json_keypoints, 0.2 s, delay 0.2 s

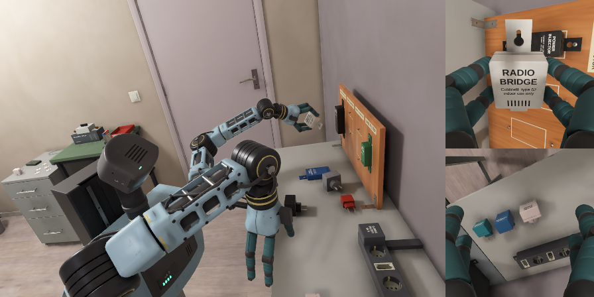R 410 33 225, 0 0 -100, 0 100 0, 112, tips 19 -66 131, 19 66 131, -19 66 131, -19 -66 131. L 290 782 203, 62 63 -48, 46 20 86, 47, tips 18 30 130, 19 -33 131, -19 -33 131, -19 31 131. Base. Camera 625 -337 688, -54 72 -43, 84 50 -21
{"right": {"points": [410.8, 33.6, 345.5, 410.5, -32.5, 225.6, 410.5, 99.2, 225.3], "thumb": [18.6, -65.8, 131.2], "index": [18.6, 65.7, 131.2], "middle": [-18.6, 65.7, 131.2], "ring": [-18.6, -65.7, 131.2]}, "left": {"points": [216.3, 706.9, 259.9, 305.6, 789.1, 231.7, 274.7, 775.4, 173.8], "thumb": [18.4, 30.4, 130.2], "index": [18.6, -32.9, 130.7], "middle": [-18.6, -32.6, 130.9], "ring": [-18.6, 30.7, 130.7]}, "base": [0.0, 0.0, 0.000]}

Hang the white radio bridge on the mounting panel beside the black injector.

{"right": {"points": [410.5, 33.8, 345.6, 410.3, -32.5, 225.9, 410.3, 99.2, 225.4]}, "left": {"points": [228.1, 711.2, 244.9, 332.5, 773.1, 226.0, 302.6, 789.2, 186.1], "thumb": [18.4, -0.2, 118.8], "index": [18.6, 13.7, 108.9], "middle": [-18.6, 14.1, 108.5], "ring": [-18.6, -13.9, 108.9]}, "base": [0.0, 0.1, 0.000]}
